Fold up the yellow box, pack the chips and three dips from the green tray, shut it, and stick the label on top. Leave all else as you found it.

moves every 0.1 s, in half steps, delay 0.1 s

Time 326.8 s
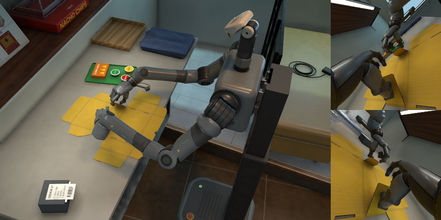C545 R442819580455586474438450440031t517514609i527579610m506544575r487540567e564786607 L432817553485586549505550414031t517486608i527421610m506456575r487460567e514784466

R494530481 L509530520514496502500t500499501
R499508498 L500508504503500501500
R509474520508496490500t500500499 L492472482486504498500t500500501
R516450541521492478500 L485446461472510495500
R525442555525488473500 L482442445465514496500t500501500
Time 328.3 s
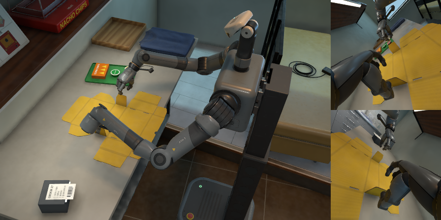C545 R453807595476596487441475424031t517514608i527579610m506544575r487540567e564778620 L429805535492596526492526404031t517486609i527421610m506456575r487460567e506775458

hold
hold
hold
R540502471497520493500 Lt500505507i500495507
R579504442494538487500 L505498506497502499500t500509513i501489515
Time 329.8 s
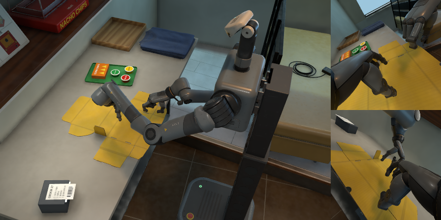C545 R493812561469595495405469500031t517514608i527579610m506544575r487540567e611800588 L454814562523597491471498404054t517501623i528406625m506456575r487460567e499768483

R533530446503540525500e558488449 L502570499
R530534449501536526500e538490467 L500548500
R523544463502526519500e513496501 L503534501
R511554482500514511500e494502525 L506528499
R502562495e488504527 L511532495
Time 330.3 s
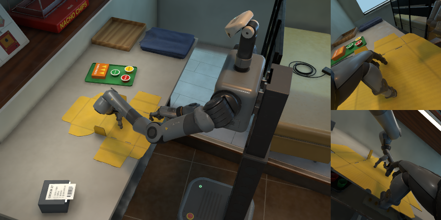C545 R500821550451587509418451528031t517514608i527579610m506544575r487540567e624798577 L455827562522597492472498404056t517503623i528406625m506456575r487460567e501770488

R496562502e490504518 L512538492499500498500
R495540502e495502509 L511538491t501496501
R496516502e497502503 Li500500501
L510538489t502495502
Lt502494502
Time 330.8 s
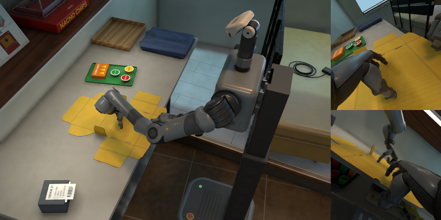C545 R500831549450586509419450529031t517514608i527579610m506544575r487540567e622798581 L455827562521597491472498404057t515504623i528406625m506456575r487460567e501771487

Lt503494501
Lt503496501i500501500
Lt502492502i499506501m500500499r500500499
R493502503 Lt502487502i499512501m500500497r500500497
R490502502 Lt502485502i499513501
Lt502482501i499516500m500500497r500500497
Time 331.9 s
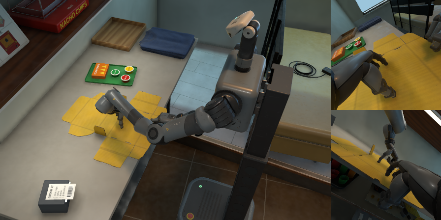C545 R499831549450586509418450529031t517514608i527579610m506544575r487540567e621799581 L456827562521597491471498404053t514502623i528410625m506456568r487460560e501771487

R473516512 Lt502494501i500501500m500500497r500499498
R467506515e469506518 Lt502496501m500500499r500498499
R468492512500498496500e467506528 Lt502497501i500499500m500500501r500499501
R475480507499494492500e475504518 Lm500500503r500500503
R478468505496492486500e483502506 Lt502497500m500500504r500501504
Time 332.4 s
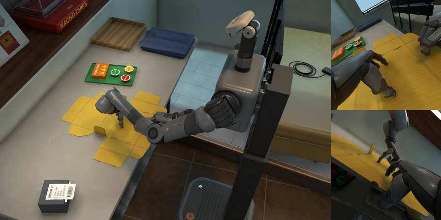C545 R494831552451587508417451528031t517514608i527579610m506544575r487540567e615800585 L456827562521597491471498404053t515502623i527410625m506456566r487458559e501771487

R470454507495486480500e471504509 Lt502498500i500498500m500500504
R460446509495478478500t500501500 Lr500501503
R447446513497476484500 Li500498500m500500502
R438454517499478492500t500503500 Lm500500502r500500502
R432468520501484502500
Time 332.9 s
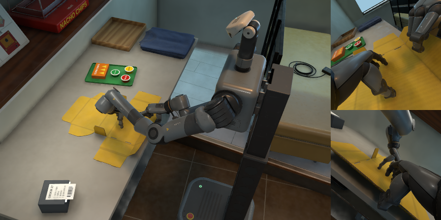C545 R487821553463593499408464516033t517512609i527579610m506544575r487540567e606801589 L456827562521597491471498404053t515502623i528409625m506456571r487460563e501771487

R432484524500490509500
R431504527500494515500t500503499 Lm500500501r500500501
R434518528500500520500 Lt502499501
R445528523501502522500t499504498e487500495
R460532518501502517500t499503499e492500501
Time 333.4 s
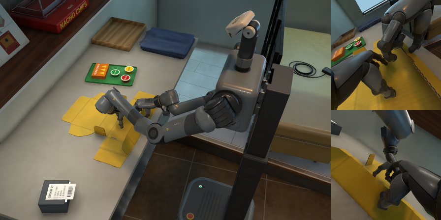C545 R470818559453588496412454509031t518514609i527579610m506544575r487540567e595800593 L456827562521597491471498404053t515502623i528409625m506456573r487459565e501771487

R476524511
R487514506500498500500
R507494497500496491500
R528476485500492485500t498500501
R547472477499486478500
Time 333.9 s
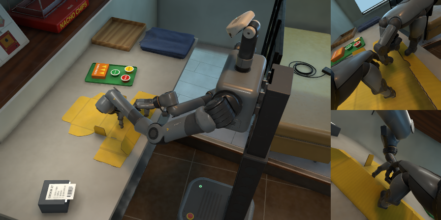C545 R471817559452588496412453507029t518516608i527579610m506544575r487540567e595800595 L456827562521597491471497404053t514502623i528409625m506456573r487459565e501771487

R558474483500486476500
R561474508503488481500
R560472530501490487500t499499500
R558470542500492489500e543476557
R552472538500494491500t501499500
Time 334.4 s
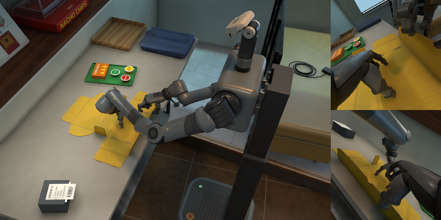C545 R486810558466594492406465497030t516515609i527579610m506544575r487540567e600797606 L456827562521597491470497405053t514502623i528409625m506456573r487459565e501771487

R529486524
hold
hold
hold
hold
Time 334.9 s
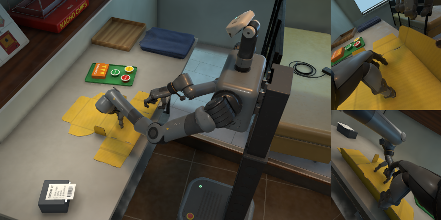C545 R494806563469595491405469495031t517514609i527579610m506544575r487540567e606794612 L456827562521597491470497405053t514502623i528409625m506456573r487459565e501771487

hold
R490506502
hold
hold
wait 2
Re510512474
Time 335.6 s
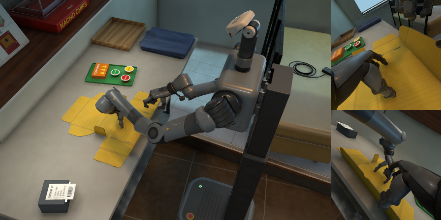C545 R493806563469595491405469495031t517514609i527579610m506544575r487540567e605794612 L456827562521597491470497405053t514502623i528409625m506456573r487459565e501771487

Re518522448
Re518524439
Re512516455
R494504501
hold
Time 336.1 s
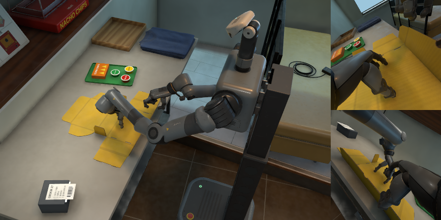C545 R493806563469595491405469495031t517514609i527579610m506544575r487540567e609798601 L456827562521597491470497405053t514502623i528409625m506456573r487459565e501771487

hold
R510506542502498505500t500498503i500502503
R525508579506496513500t500492510i501508511
R529512592507494515500t500489514i501510514
R520520583506496513500t500485511i501514511
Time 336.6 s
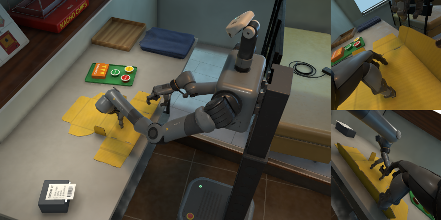C545 R497806574464593493407463492039t517509615i527585618m506544575r487540567e616795606 L456827562521597491470497405053t514502623i528409625m506456573r487459565e501771487

R499540562504498509500
R480558538502498505500
R463562521501494502500
R453554512500488500500
R443526506501474497500
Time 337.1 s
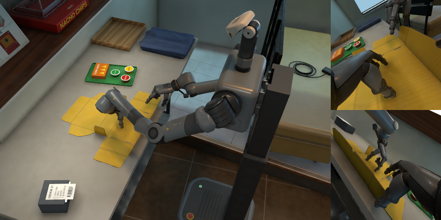C545 R495818586458590494411457486057t517497624i528596625m506544575r487540567e624790612 L456827562521597491470497405053t514502623i528409625m506456573r487459565e501771487

R438498499502458495500
R442484493501450493500
R452486487501450493500
R459488477502450490500
R463492473502452490500t499502500e382380560
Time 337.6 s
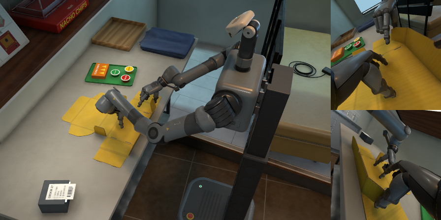C545 R483818583467592480421462452058t517495623i528596625m506544575r487540567e600772638 L456827562521597491470497405053t514502623i528409625m506456573r487459565e501771487

R467494471501458488500e394406528
R470498463501460487500e410450501
R475500450499456487500e420490479
R480502437496454486500t499502501
R488506431497460484500t500502501
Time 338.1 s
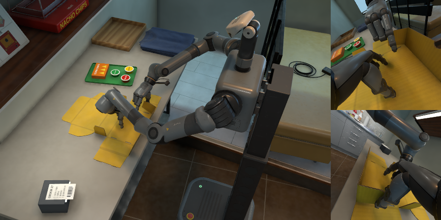C545 R477816572486595471443468424058t516496623i528596625m506544575r487540567e574754644 L456827562521597491470497405053t514502623i528409625m506456573r487459565e501771487

R500512428500468485500
R512516435501478488500
R520518447503488492500t501502500
R509512476504498498500
R479496522504508505500t502502500e502484510
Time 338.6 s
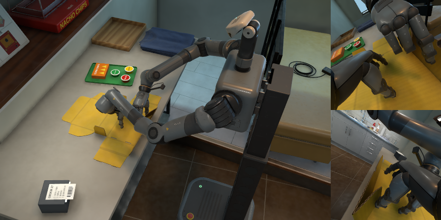C545 R481819556502596471458474413057t516497624i528596625m506544575r487540567e562758636 L456827562521597491470497405053t514502623i528409625m506456573r487459565e501771487

R464478560507514506500
R476464577511514504500
R495448571514510502500t500499500
R506424552517504499500
R509428529516500497500
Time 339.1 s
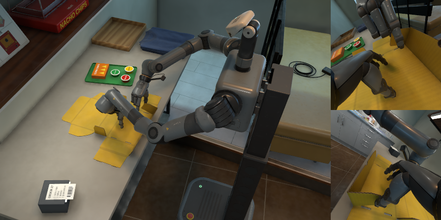C545 R478809571495598481451480415056t517498624i528596625m506544575r487540567e566750642 L456827562521597491470497405053t514502623i528409625m506456573r487459565e501771487

R503462512
hold
hold
hold
hold
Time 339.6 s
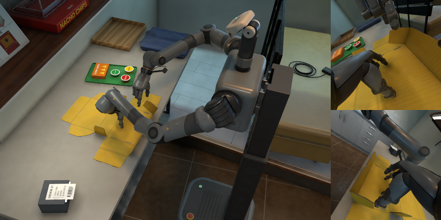C545 R480801574496599486451486414057t517497624i528596625m506544575r487540567e567743645 L456827562521597491470497405053t514502623i528409625m506456573r487459565e501771487

L502522490
L502502490i500498500m500500501
L501482493t503501500i500497500r500500501
L500460491t502502500i500497500m500500502
L498434472r500500501
R499500498 L498422448
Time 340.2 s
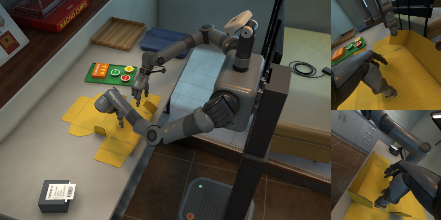C545 R478802574496599486451486414057t517497624i528596625m506544575r487540567e567743645 L456825561523597490471497404054t516502624i528406625m506456574r487459566e501771484

R482504489504498498500 L494418434502498499500
R460508474510496498500 L495422432503494501500e498494428
R435516459514494496500e422500454 L503440428506484504500
R422524450516494497500 L515460425510474508500
R434538455514496498500 L525476420515464513500
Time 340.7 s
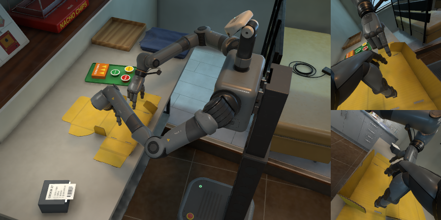C545 R473803571498599490453490412057t517497624i528596625m506544575r487540567e557744639 L456805547521598493475498403057t517503624i528404625m506456575r487459566e502771465

R453552469511498500500i500501499 L536486420516456517500
R477572484 L541492420516452517500
R494582496 L541494425519452518500
R501582502501500502500 L539498425519452518500
R501568502 L536504429518452516500
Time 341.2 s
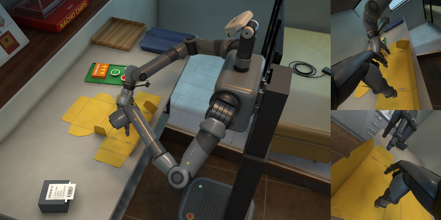C545 R460819562500600499456499410056t517497624i528596625m506544575r487540567e545750626 L465799525504599515515514402057t517503624i528404625m506456575r487459566e527781437

R500552500 L531514438518452516500
R501540502500500500500e497512488 L525526449520452515500
R501530502 L523534459520452515500
R502540505 L519538469519454513500
R502542505t499502500 L508528483512472508500
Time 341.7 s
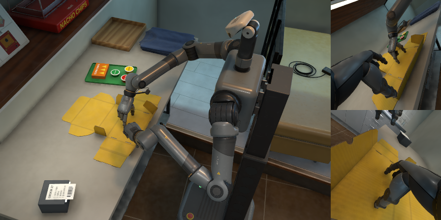C545 R460829562499600500456499410058t517495623i528595625m506544575r487540567e544755622 L472803511479593530551536422057t517503624i528404625m506456575r487459566e566786431

Ri500502500
Rt499503501
Rt499504501 L490506502499500498500
Rt499505501i500503500
L491508504
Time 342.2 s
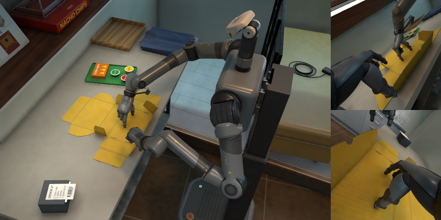C545 R459829562499600499456499410059t517494623i528594625m506544575r487540567e544755622 L474806509472590532559543431057t517503624i528404625m506456575r487459566e577788435

Rt499506501 L482534508
R502542505i500503500 L470560516e488518523
Rt499506501i500503500 L462566522499504498500e471518519
L457556526499512498500
Ri501504500 L453526532497528497500
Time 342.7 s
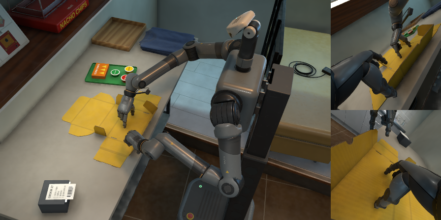C545 R460829562499600499456499410058t517495623i528595625m506544575r487540567e544755622 L470815512473590533558543431057t517503624i528404625m506456575r487459566e573791438

Rt498507501 L451496537497542497500
L459482540497548497500e378470472
Rt499506501i500501500 L471486542494550496500e393474491
Rt500510501i500495500m500500498r500500498 L484488547493550494500
Rt500516502i499489501m500500497r500500497 L493490552494550492500
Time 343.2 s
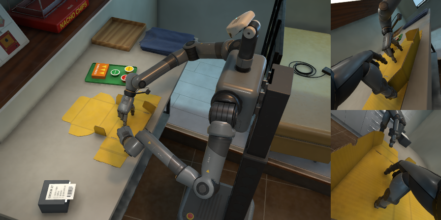C545 R460829562499600499456499410058t517495623i528595626m506544575r487540567e544755622 L462816520485592536534539415058t517504623i528404625m506456575r487459566e546785432

Rt500519502i499486501 L501494555493550490500
Rt500518502i499488501m500500497r500500497 L507498558492550488500
Rt500516502i499490501m500500497r500500497 L517502562492548488500
Rm500500497r500500497 L529506564493544485500t501498501
Rt500514502i500492501m500500497r500500497 L539514557492534488500t501497501
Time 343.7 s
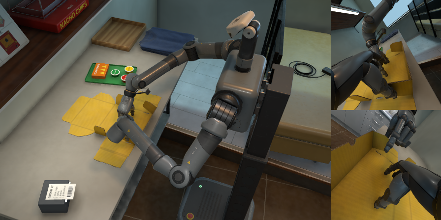C545 R459829562499600499456498410057t517495623i528593626m506544571r487540563e544755622 L465813533508595531494532405058t516505623i528404625m506456575r487459566e523781442

Ri500493501m500500497r500500497 L545518546491524491500
Rt500512501i500494500m500500497 L546520530493514494500
Rm500500497r500501498 L536518517496506500500t501497500
Rm500500497 L489504500497496503500
Rt500509501r500501499 L441484485499488507500
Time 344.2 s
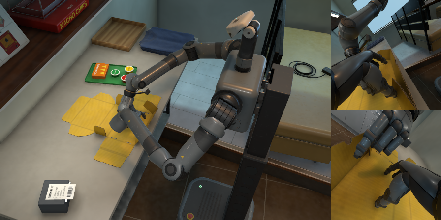C545 R459828562499600499456499410056t517497624i528593626m506544566r487540558e544755622 L479817543520596521472526407057t517503624i528404625m506456575r487459566e519781448

Rt500507501i500496500m500501499r500501499 L427468465498486510500
Rt500505501i500497500m500500501r500501500 L438456449492488512500t500501500
R504542509t500504501i500499500m500500503r500500502 L461432452488494512500t499502500
Ri500500501m500499504r500500503 L479420463486498508500
Rt500503501m500500504r500499504 L490446483491500504500
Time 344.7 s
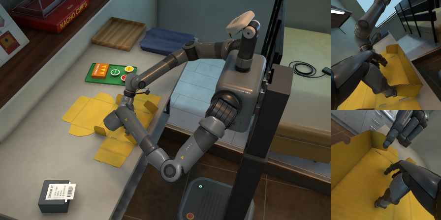C545 R459829562499600499456499410056t517496623i528593625m506544565r487542558e544755622 L466806534509598517479519404056t517502624i528404625m506456575r487459566e516776443

Ri500501500m500500504r500499503
Rt500502500m500500503r500499503
Rm500500503
Rr500500502
hold
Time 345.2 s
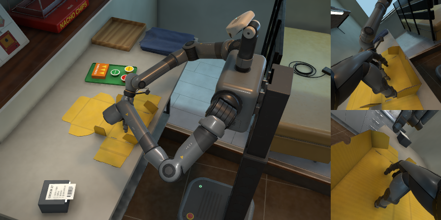C545 R459829562499600499456499410056t517496623i528593625m506544571r487540563e544755622 L465798531506599513478514403057t517503624i528404625m506456575r487459566e514773441

Ri500501500m500500501 L490506502
Rr500500501 L486508504
Rt500501500 L486508504
Ri500501500m500500501
hold
Rr500500501 L493504503
